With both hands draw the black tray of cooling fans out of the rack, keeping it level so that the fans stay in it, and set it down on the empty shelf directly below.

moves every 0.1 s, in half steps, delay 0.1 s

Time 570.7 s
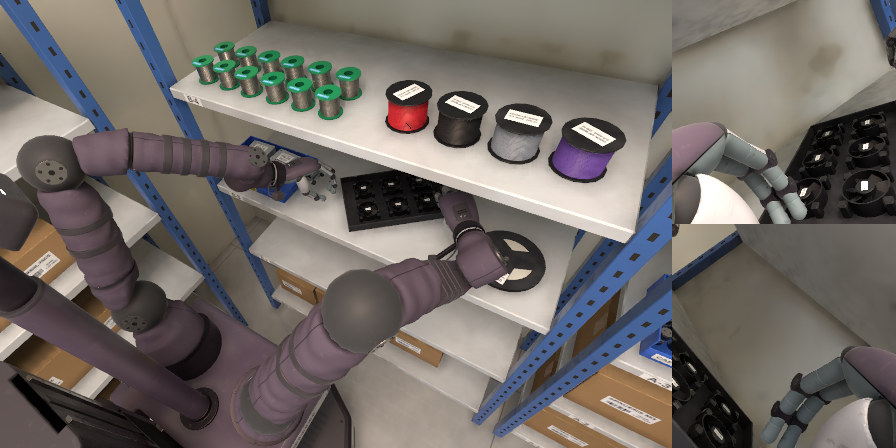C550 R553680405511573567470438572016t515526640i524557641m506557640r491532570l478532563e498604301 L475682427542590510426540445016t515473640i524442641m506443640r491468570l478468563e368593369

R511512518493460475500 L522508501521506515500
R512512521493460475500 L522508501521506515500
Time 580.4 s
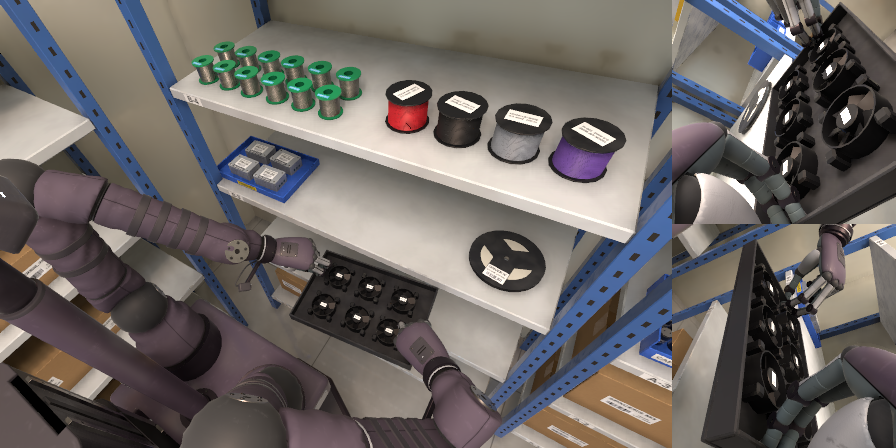C550 R525697326523582552431476568000t515533639i523546639m507551640r491537558l477536552e466597263 L467697374528591530405523519000t514464639i523452640m506447640r491463557l477465552e361591352

R497540500e497544500 L500542500e501544498
R500550500e500550500 L500552500e504550501
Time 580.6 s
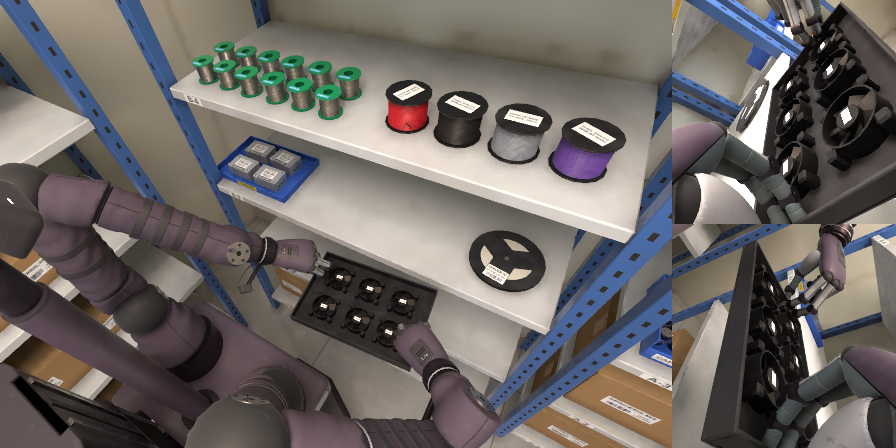C550 R525699326523582552431476568000t515533639i523546639m507551640r491537558l477536552e466600263 L467700375528591529405523519000t514464639i523452640m506447640r491463557l477465552e361594352

R500560500e505552504 L500562500e509552504
R499562502e505554504 L499564502e508554506
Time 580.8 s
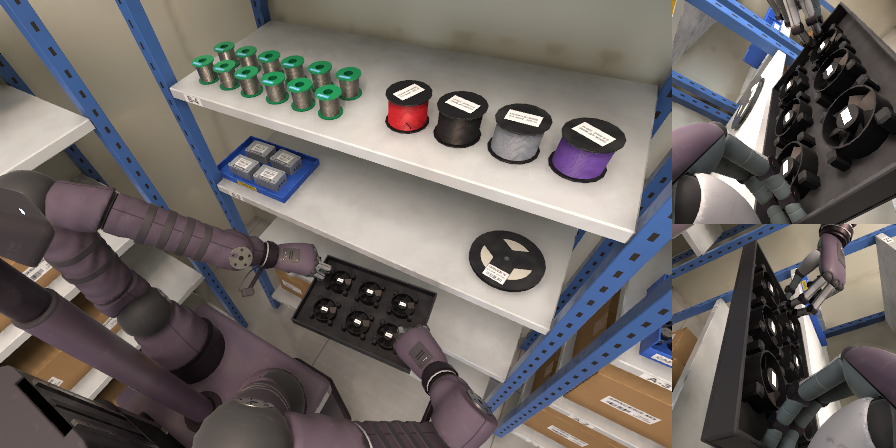C550 R525704326523582552431476568000t515533639i523546639m507551640r491537558l477536552e466604263 L467704374528591529405523519000t514464639i523452640m506447640r491463557l477465552e361598352

R497560500e503554502 L497562500e506554505
R497554500e498554499 L497556500e502554501
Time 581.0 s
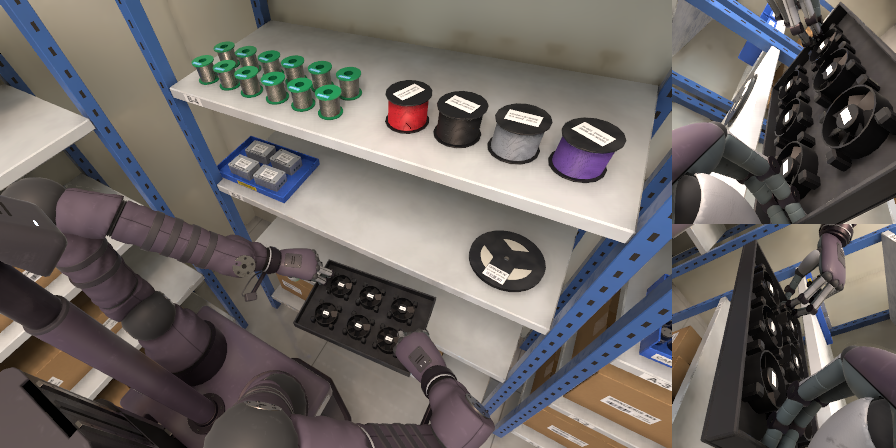C550 R525711326523582552431476568000t515533639i523546639m507551640r491537558l477536552e467611263 L467711375528591530405523519000t514464639i523452640m506447640r491463557l477465552e362605353

R497550500i500499500m498488493e497554498 L498552499e500554500
R497550500500502500500e496554499 L500550500e500554500
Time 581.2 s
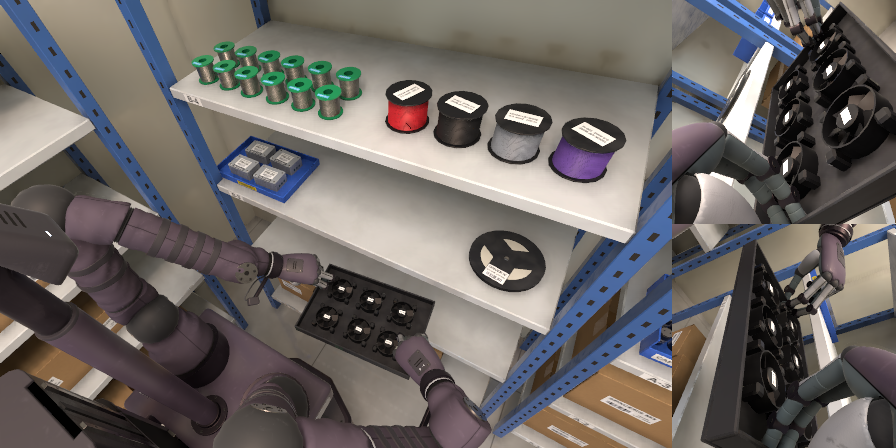C550 R525716326523582552431476568000t515533639i523546639m507551640r491537558l477536552e467616263 L467716374528591529405523519000t514464639i523452640m506447640r491463557l477465552e362610353

R498550499e497554500 L500552500e500554500
R498550499e497554498 L499550502e498554499
